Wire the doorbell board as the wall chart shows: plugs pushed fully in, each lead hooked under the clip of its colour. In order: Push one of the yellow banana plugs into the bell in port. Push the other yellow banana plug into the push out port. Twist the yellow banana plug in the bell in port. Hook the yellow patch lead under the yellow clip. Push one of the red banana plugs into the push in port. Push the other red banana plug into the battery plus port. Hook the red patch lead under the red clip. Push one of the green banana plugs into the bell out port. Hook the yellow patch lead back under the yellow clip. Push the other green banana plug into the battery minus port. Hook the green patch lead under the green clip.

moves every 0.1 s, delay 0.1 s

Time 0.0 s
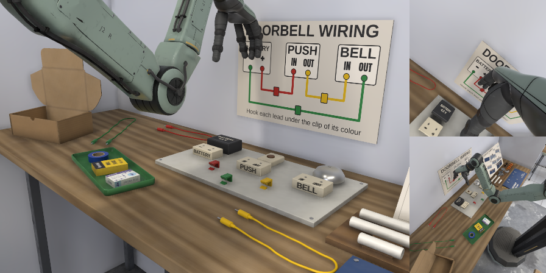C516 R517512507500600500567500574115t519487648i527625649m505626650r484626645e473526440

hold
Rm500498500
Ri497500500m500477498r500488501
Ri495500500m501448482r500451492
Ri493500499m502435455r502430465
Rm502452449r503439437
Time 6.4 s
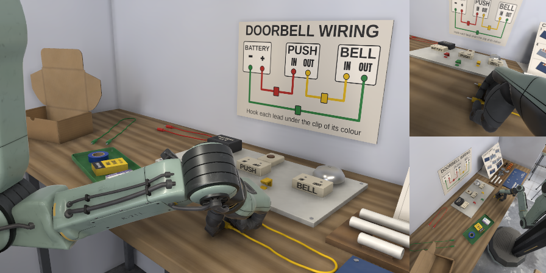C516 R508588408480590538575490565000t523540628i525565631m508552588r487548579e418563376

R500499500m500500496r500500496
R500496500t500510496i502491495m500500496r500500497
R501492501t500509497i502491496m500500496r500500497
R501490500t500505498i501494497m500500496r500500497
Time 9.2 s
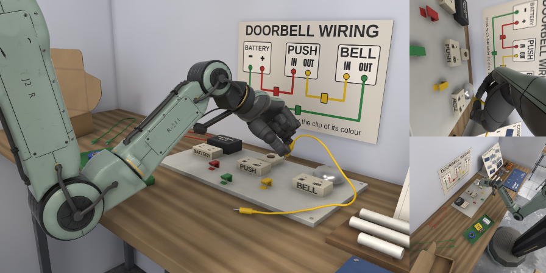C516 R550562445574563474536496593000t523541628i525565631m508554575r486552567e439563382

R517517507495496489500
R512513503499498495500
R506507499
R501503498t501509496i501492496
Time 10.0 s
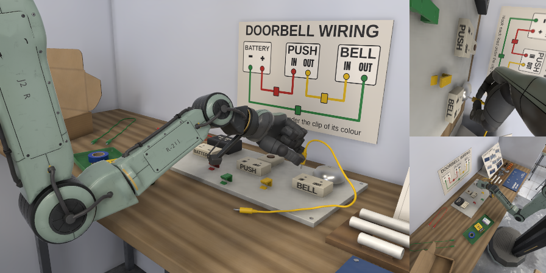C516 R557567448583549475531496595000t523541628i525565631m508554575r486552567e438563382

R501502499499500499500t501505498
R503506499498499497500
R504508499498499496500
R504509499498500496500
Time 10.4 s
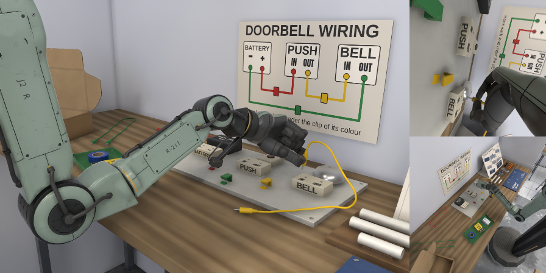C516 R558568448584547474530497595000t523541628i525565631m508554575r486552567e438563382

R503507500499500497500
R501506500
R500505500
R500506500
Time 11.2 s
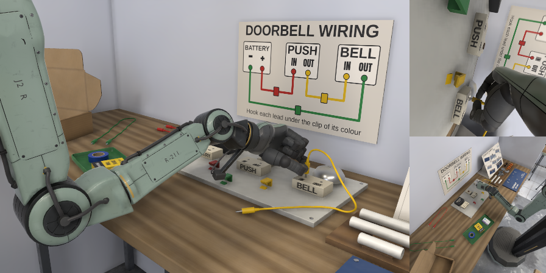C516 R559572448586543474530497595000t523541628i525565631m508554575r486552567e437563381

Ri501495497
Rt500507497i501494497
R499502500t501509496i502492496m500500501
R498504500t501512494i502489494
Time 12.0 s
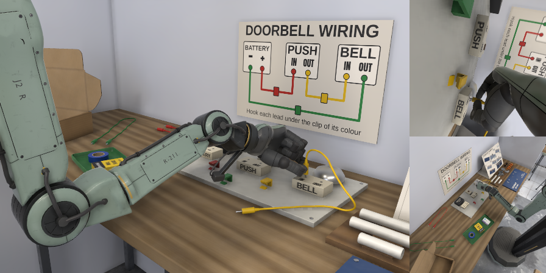C516 R558573448587543474530498595000t523542628i525566631m508554576r486552567e436563380

hold
Rt502510495i502490494
R500501499501500501500t501503499i501497499
R501500498505500503500t500499500i500501500
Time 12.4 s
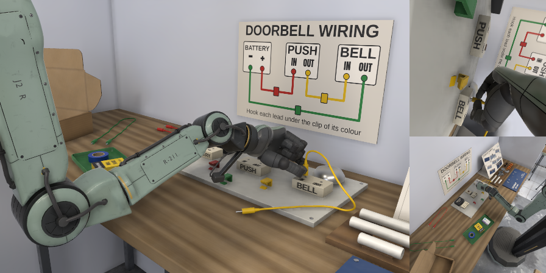C516 R558574448587542474530498595000t522542628i525566632m508554576r486552567e436563380

R502499497509499504500
R504498496510499504500t500499500i500501500
R504498496510499504500t500498500i500501500
R503498498506499502500t500496500i499503500
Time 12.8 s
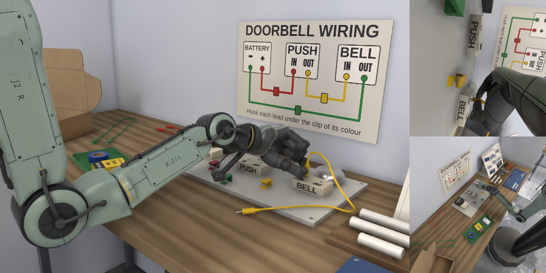C516 R559574447584550480529489595001t523541628i525567632m508554576r486552567e436563380

Rt500493500i499509499m500499504r500498504
Rt500496500i499510498m500498508r500499506
Rt500503500i501497499m500499513r501497512
Rt500504500i501495500
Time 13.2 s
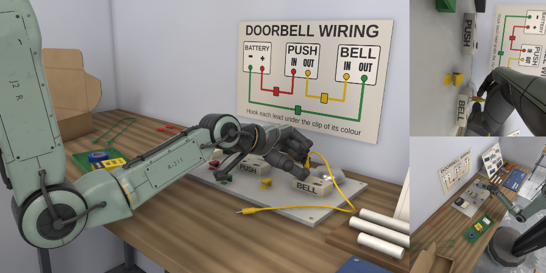C516 R560573447584552483529484594010t522535628i524575631m508553580r486551571e436563379

Rt500504500i500496500
Rt500504500i500497500
Rt500502500i500495500
Rt500502500
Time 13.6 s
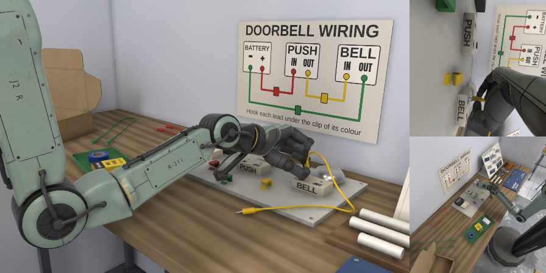C516 R560573447584552483529484594003t522540628i524571631m508553590r487549580e436563379

Rt500499500i500499499
Rt501507496i502493495m500500498r500500498
Rt502516491i503485490m500499496r500500496
Rt503522488i505480487
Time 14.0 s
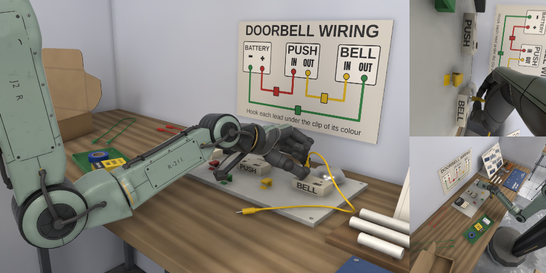C516 R560573447584552483529484594001t523541628i525568630m508553589r487549580e436563379

R500501500i502480488m500500496r500500496
R499504499m500500496r500500497
R499507499m500500496r500500497
R500510498500500501500m500500496r500500497
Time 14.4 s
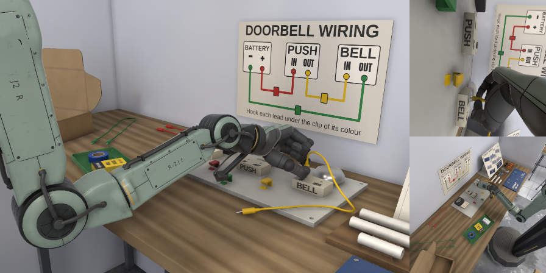C516 R560574447584552483529484594000t522543627i526567629m508553584r487549574e436563379

R500512498t504520489m500500496r500501497
R500514498
R500515497m500500497r500501497
R501513497
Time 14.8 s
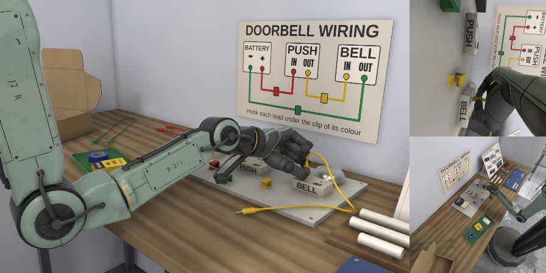C516 R560575447584552484529483594000t520544627i526567629m508552579r487550571e436563379

R500511497m500501497r500501497
hold
hold
R500504498
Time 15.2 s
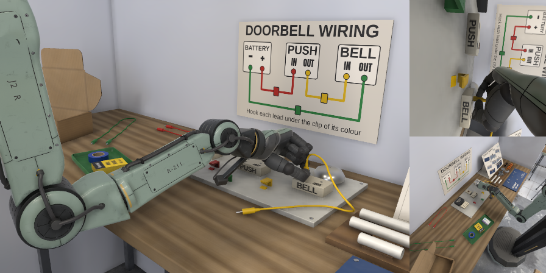C516 R560576447584552484529483594000t520544627i526567629m508553576r487551568e436563379

R500499499t504515493i502485492r500501500
R500499499t501505497i501494497r500501500
R500499499t499500500i499500500r500499500
Ri499500500r500499500
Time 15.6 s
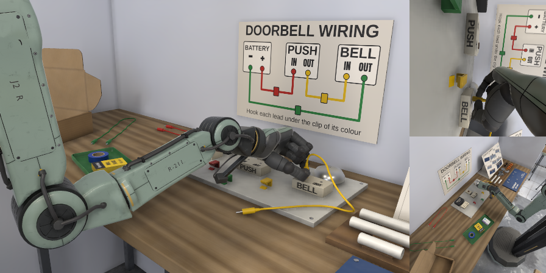C516 R560575447583553483529484594000t521543628i526568630m508553576r487552567e436563379

Rt499499499i500500499
Ri501500499
Rt500497499i501502499
Rt501493501i499507500m500499504r500499504
Rt502492501i499509500m500499508r500499506
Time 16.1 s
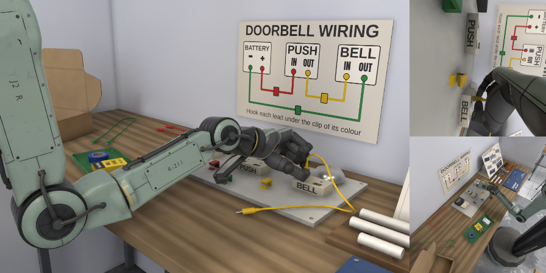C516 R560575447583552483529485594004t520539627i526572630m508553576r487550568e436563379

Rt502495501i498508500m500498509r500499506
R499499500t501499501i498503501m500500507r500499507
R496492501i499500501m500501506r500499506
R491484503m500501504
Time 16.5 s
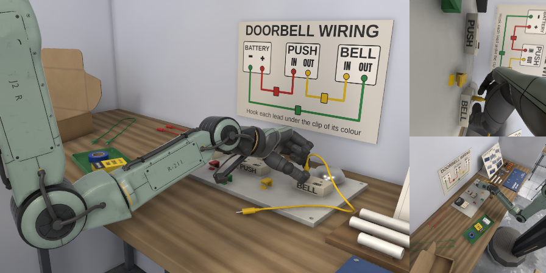C516 R559575447583553483529485594011t522535629i523579630m508552586r487549576e436563379

R481478506t501500500i500499500r500500503
R473477507500500501500m500500501
R474484497501499505500
R477492485502497511500
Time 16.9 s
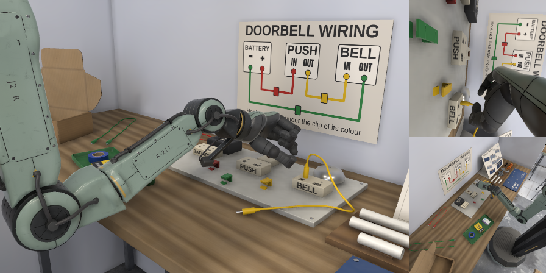C516 R549565448582555484529485595011t522535629i523578631m508552589r487548580e432563377

R478495477503496518500
R476495474503495524500
R477495475504494526500
R479495477504493527500
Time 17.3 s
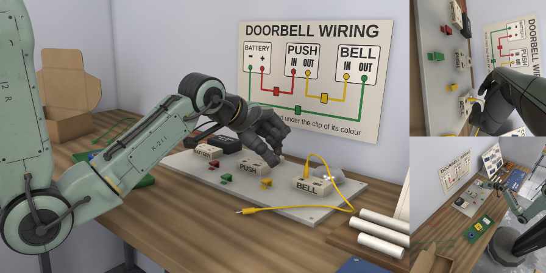C516 R538564438562579494525488596011t523535629i523578631m508552589r487548580e433563377

R481496477504493527500
R483497476504494527500
R484497475503494528500
R486499475504494527500
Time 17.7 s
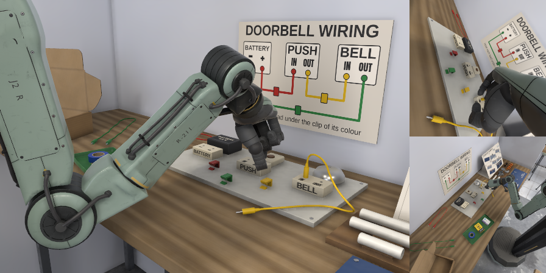C516 R528563428527596504519491598011t523535629i523578631m508552589r487548580e446562379

R498505474507497525500
R511512475509500522500
R518520484507499519500
R518526494502496516500
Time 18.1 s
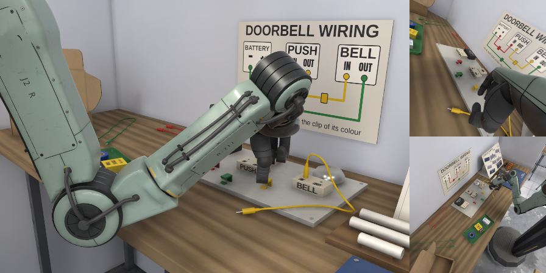C516 R528567420498599515520486597011t523535629i523578631m508552589r487548580e454560376

R510525500498493512500
R502520502496493509500
R498512501497495505500
hold
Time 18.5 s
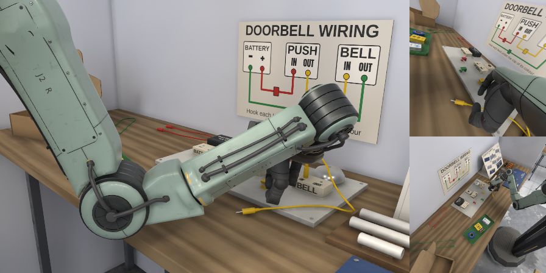C516 R531577419479597512512491599011t523535629i523578631m508552589r487548580e464557377

R500499499
hold
hold
hold
R488511502499500502500
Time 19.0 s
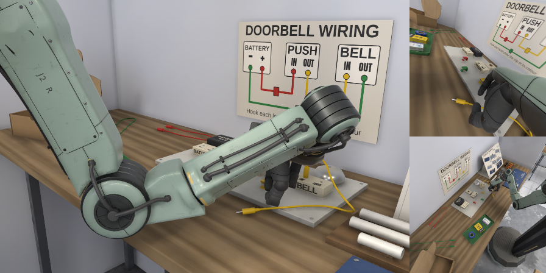C516 R531577419478597511511491599011t523535629i523578631m508552589r487548580e465557377

R477522503498499503500
R479523503499499502500
R487519502
R494515501
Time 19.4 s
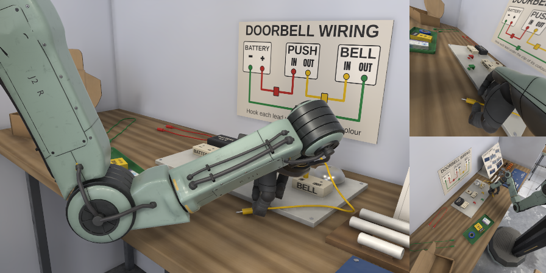C516 R524584420475596509511493599011t523535629i523578631m508552589r487548580e458559377

R498511500
R500506500
hold
Rt499499501
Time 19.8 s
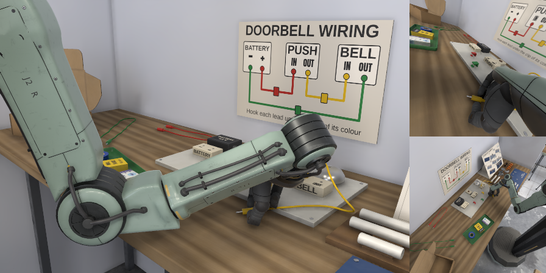C516 R522588420476596510511493599010t523536628i523578631m508552589r487548580e456560377

Rt499499502
hold
R500502500t498499502
R500501500t499500502i500498500
Rt499503501i500495500
Ri501495500
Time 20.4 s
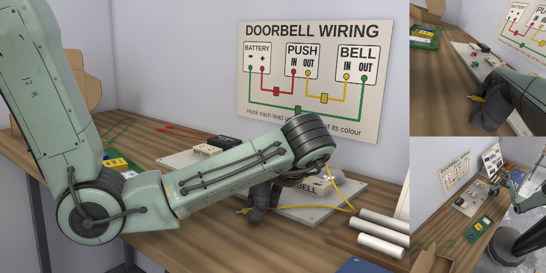C516 R522588420476597509511493599010t523536628i523577631m508552589r487548580e456560377

Rt500504500i501495500
Ri501495500
Ri500495500
Rt499501501i500495500
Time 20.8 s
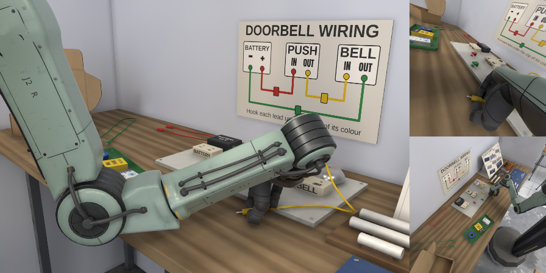C516 R522588420475596509511493599003t523540628i524571631m508552589r487548580e456560377

Rt499502501i500495500
Rt499499500i500499499
Rt500503498i501496497m500500498r500500497
Rt501507496i502493495m500500496r500500496
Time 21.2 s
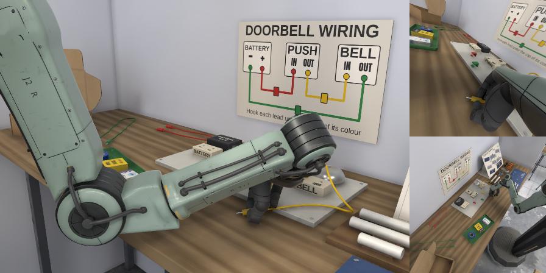C516 R522588420475596509511493599001t523540628i524568631m508552589r487548580e456560377

Rt501509496i502491495
Rt501510497m500500496r500500496
R501498501t501508498i501493497m500500496
R501494501t501509497i501492497m500500496r500500497
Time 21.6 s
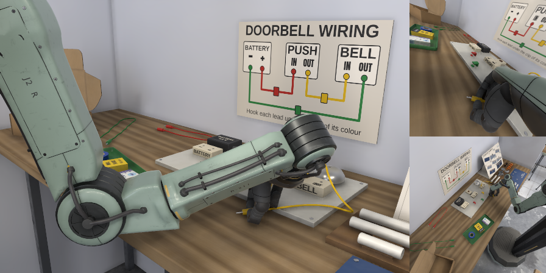C516 R522588420475596510511493599000t523542627i525566630m508553584r487549575e455560377

R500491500t500505498i500495498m500500496r500500497
R500489500t500503499i500496499m500500496r500501497
R500487500r500501497
R500486500m500500497r500501497
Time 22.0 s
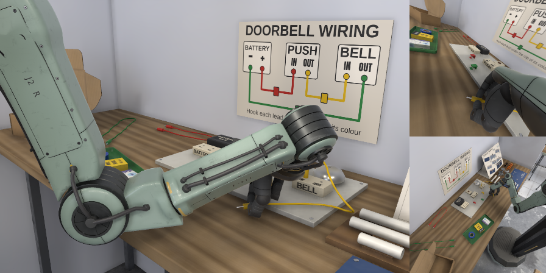C516 R522584420476596510511493599000t522541628i525567631m508553579r487549571e457560377

R500491500m500501497
R499497500500500501500r499501498
hold
hold
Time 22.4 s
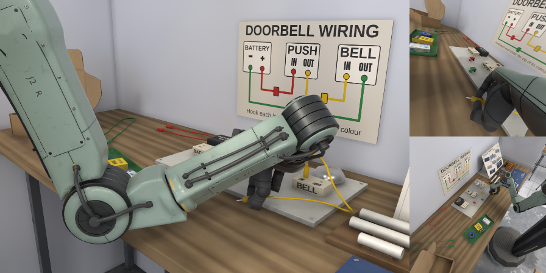C516 R522581420475596510511493599000t522541628i525567631m508554576r486550568e458559377

R498493510499501495500t501504498r500501499
R495485522499503490500
R492479531498503487500
R492476536497502485500i501496497
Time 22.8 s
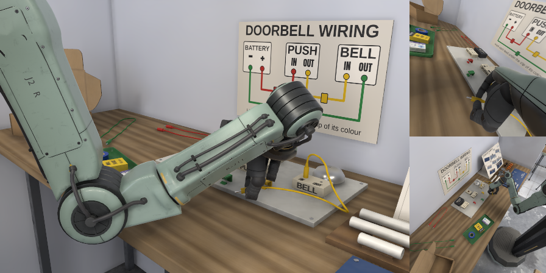C516 R521577427485598509513493599000t523541628i525567631m508554576r486551567e455560378

R494475540497502484500
R497476541498503483500i501496498
R499481539498503481500
R501485536498503479500t501506498i501495498
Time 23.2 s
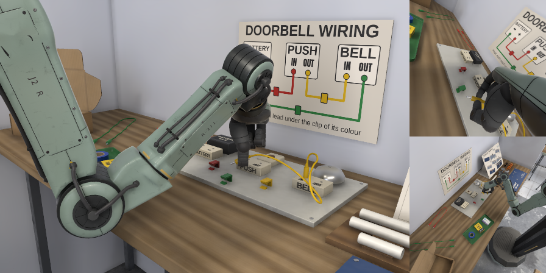C516 R520566444510599504516495599000t523541628i525567631m508554576r486551567e451561383

R502490531498503476500t501507497i501494497
R503494526498502473500t501508496i501493496
R506498522497502472500t501508496i501492496
R509502521497503472500t501509496i502491495
